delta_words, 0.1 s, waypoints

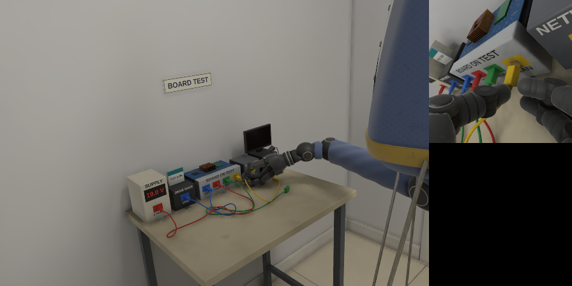R 76 525 1231, -93 35 12, 36 77 53, 8, tips 0 1 170, 15 27 160, -15 36 178. Base. Camera 585, -3 29 96, 100 10 0

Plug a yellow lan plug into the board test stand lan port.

R left 13 down 2 away 4 tipaway 0 close 1t500500500i500500500m500500500 B500501500
